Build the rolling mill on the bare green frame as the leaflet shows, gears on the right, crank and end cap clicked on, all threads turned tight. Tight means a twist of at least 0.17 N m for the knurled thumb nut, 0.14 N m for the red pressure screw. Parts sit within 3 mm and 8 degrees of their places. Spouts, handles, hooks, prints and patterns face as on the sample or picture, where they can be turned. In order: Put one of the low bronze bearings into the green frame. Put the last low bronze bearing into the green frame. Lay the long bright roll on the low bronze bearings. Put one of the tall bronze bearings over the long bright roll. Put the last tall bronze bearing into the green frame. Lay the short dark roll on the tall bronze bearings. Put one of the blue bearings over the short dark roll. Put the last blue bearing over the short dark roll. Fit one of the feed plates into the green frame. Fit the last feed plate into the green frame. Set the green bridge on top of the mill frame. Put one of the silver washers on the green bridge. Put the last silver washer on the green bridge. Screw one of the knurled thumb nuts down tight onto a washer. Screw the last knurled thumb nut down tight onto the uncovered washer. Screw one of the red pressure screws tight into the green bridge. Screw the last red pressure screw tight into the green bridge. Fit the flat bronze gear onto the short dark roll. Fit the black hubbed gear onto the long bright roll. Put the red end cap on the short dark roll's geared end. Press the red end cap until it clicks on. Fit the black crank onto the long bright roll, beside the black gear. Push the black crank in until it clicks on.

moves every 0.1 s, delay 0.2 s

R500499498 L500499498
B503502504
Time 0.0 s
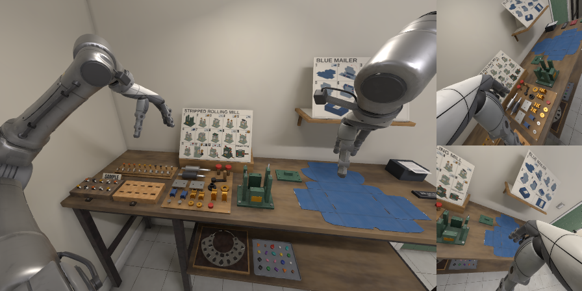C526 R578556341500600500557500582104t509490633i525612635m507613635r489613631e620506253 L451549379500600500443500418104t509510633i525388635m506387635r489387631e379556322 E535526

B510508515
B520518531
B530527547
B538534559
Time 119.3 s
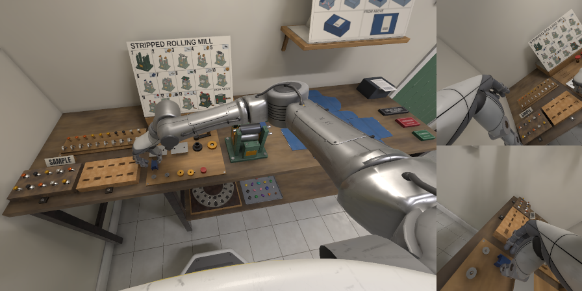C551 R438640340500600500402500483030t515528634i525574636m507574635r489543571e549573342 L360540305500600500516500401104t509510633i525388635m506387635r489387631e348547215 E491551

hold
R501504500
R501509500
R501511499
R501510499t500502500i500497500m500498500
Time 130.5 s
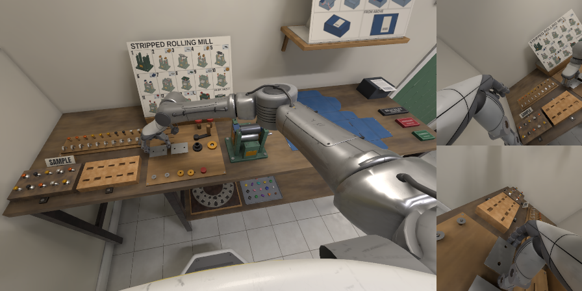C551 R437646362500600500402500482066t512508634i526591635m507591635r489544566e542573340 L360540305500600500516500401104t509510633i525388635m506387635r489387631e348547214 E491551

R501490499t501525498r500501497
R504481500t501525498
R518473502t501525498r500501498
R533470506t501525497
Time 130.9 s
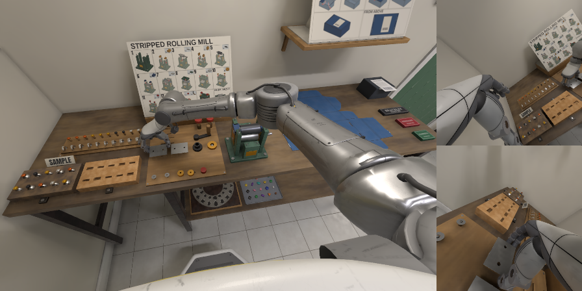C551 R437644362500600500402500482066t512508634i526590635m507591635r489545562e542573340 L360540305500600500516500401104t509510633i525388635m506387635r489387631e348547214 E491551

R547470510t501525497r499501499e543481508
R553472511t501525497e546480506
R555474512t501525497r500501500e549482502
R555474511t501525498e547485499
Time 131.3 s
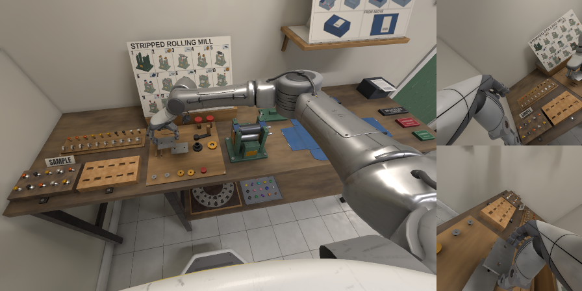C551 R451633365500600501402500483066t512508634i526590635m507591635r489546560e554566343 L361540305500600500516500401104t509510633i525388635m506387635r489387631e348547214 E491551

R555474511t501525498e544485497
R555474511t501525498e544484494
R555474512t502525497e542485492
R555474512t502525497e540486490
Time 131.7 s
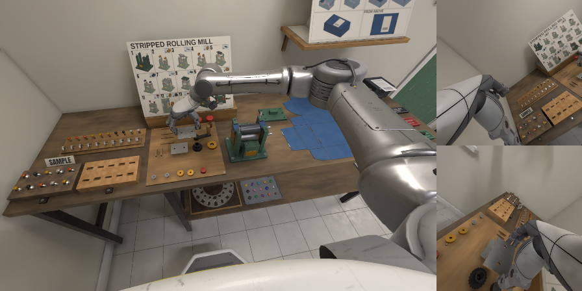C551 R472623370500600501402500483066t512508634i526590635m507591635r489547560e575559343 L360540304500600500516500401104t509510633i525388635m506387635r489387631e348547214 E491551

R555474512t502525498e537485489
R555474512t502525498e537484487
R555475511t502525498e535485486
R555475511t502525498
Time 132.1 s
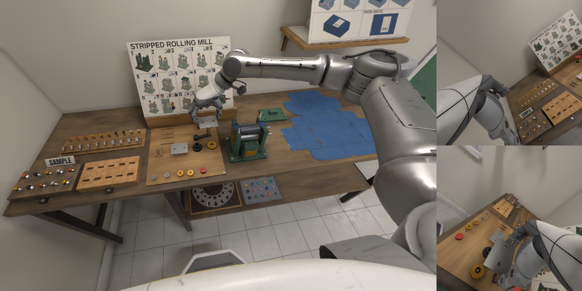C551 R494613375500600501402500483066t512508634i526590635m507591635r489547560e592553339 L360540304500600500516500401104t509510633i525388635m506387635r489387631e348547214 E491551

R556475512t502525498
R555480512t502525498
R549496510t502525498
R540514508t502525498e515506492
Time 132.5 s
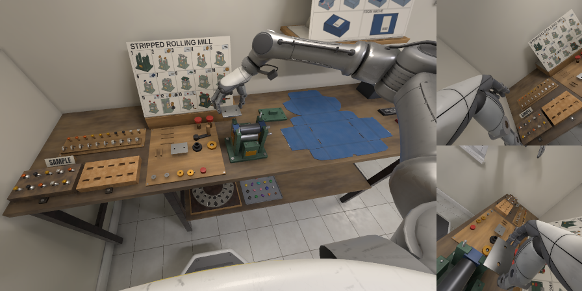C551 R516604380500600501402500482066t512508634i526590635m507591635r489547560e606547333 L360540304500600500516500401104t509510633i525388635m506387635r489387631e348547214 E491551

R525523505t502525498e507508496
R511519502t502525498
R502511499t502525498
R500503499t502525498
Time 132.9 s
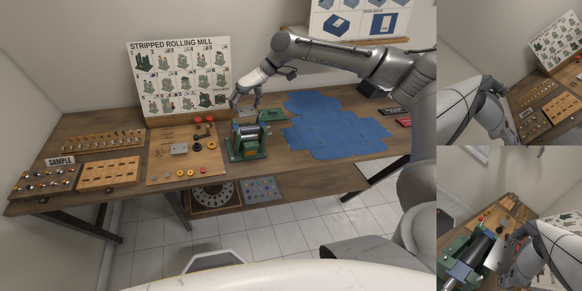C551 R529609383500600500402500482066t512508634i526590635m507591635r489547560e613548328 L360540305500600500516500401104t509510633i525388635m506387635r489387631e347547214 E491551

Rt502525498
Rt502525498
Rt502525498
R501501499499501500500t502525498
R501504499497502499500t502525498i498487499
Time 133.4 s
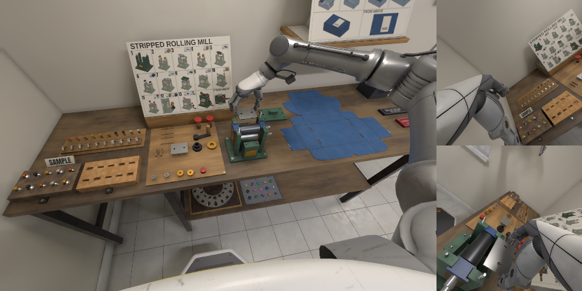C551 R529611383500600500402500482066t512508634i526590635m507591635r489547560e614550328 L360540304500600500516500401104t509510633i525388635m506387635r489387631e348547214 E491551

R501508499497502499500t502525498
R501512499497501499500t502525498
R501520499t502525498
R501525499t502525498
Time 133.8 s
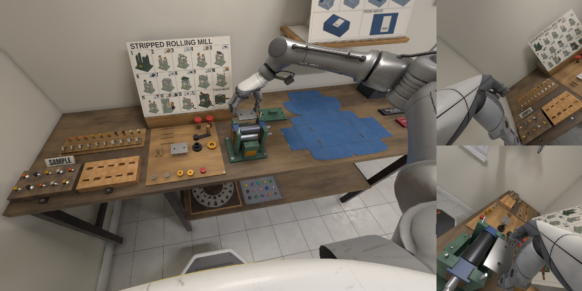C551 R529613383501600497401500484067t512508634i525590635m507591635r489547560e613551329 L360540305500600500516500401104t509510633i525388635m506387635r489387631e347547214 E491551

R501524499t502525498
R501518499t502525498
R501512499t502525498
R501507499t502525498i499487499
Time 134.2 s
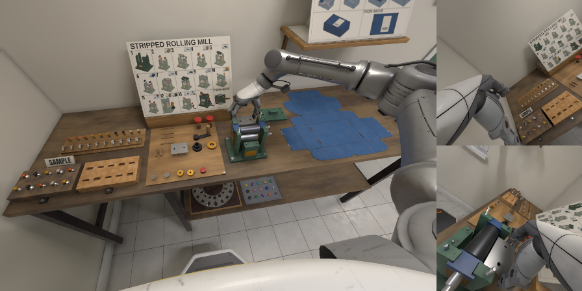C551 R529623383502600495401501484067t512508634i525590635m507591635r489547560e611556329 L360540305500600500516500401104t509510633i525388635m506387635r489387631e348547214 E491551

R501503499t502525498
Rt502525498
Rt502525498
Rt502525498
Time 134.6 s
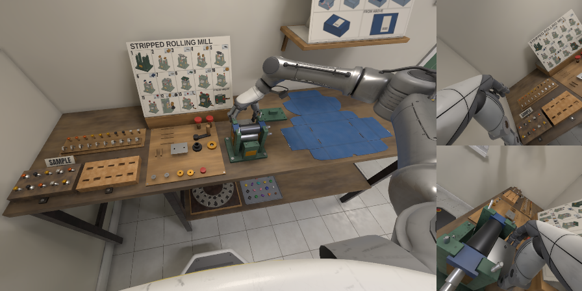C551 R529627383501600496401501484067t512508634i525590635m507591635r489547560e611558329 L360540304500600500516500401104t509510633i525388635m506387635r489387631e348547214 E491551

Rt501519499i499490499m500492499
Rt500506500i500497500m500497500
Rt500499500i500501500m500501500
hold
Ri500501500m500501500
Rt500499500i500501500m500501500
Rt500498500i500503500m500503500
Rt499495500i500506500m500506500r500499503
Rt500497500r500497506
R501500499t500499500r500497507
R501498499t500501500r500498507
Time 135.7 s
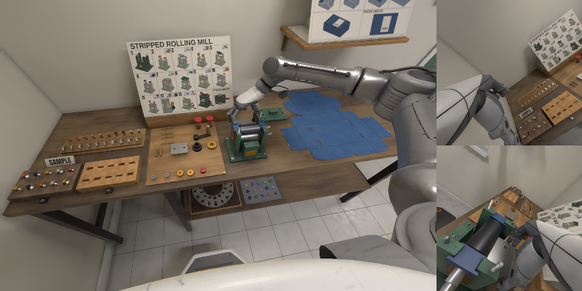C551 R529627383501600496401501485079t511502634i526597635m507597635r489546562e611558329 L360540305500600500516500401104t509510633i525388635m506387635r489387631e348547214 E491551

R501491499t500501500
R501482499t500501500r500500503e500489501
R501474499e502485500
R499470499e500484501
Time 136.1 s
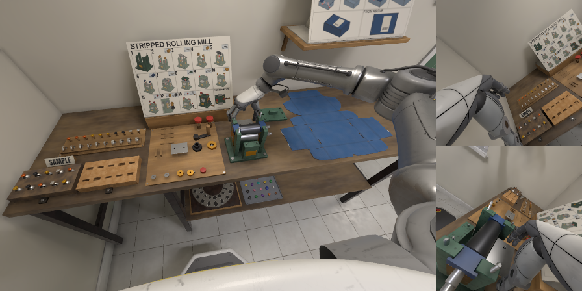C551 R529625383501600496401501485080t511502634i526598635m507599635r489543570e611558329 L360540305500600500516500401104t509510633i525388635m506387635r489387631e347547214 E491551

R492474501
R482482503
R468499505500500500500
R455509509501500501500
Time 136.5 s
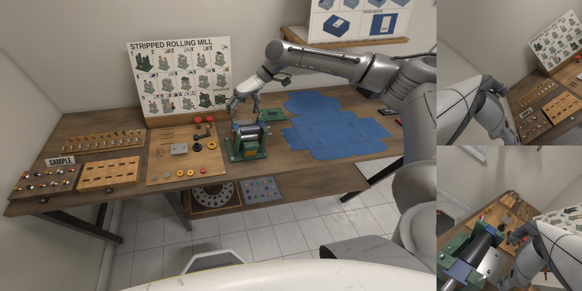C551 R527614383501600496401501484079t511503634i526598635m507599635r489543571e611552330 L360540305500600500516500401104t509510633i525388635m506387635r489387631e347547215 E491551

R449516509e457513521
R448517506e457512518
R448516500502500500500e459511515
R449516493503499501500e462513512
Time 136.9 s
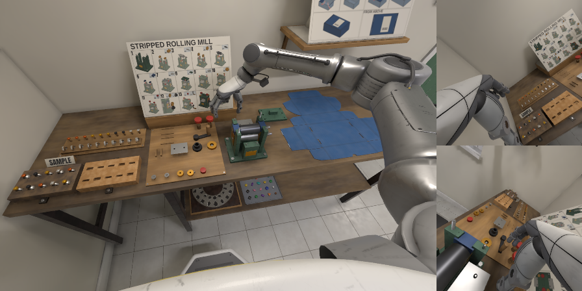C551 R512617386501600496401500484079t511503634i526598635m507599635r489543571e599555336 L360541305500600500516500401104t509510633i525388635m506387635r489387631e348547214 E491551

R451516485e467510509
R453517477
R456516470
R459515466502500501500
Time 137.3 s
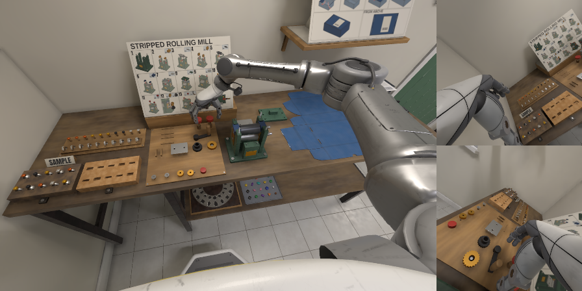C551 R488625383501600498401500483079t511503634i526598635m507599635r489543571e584558341 L360540304500600500516500401104t509510633i525388635m506387635r489387631e348547214 E491551

R461514462
R463514461
R466515464501499501500e477508502
R471516468
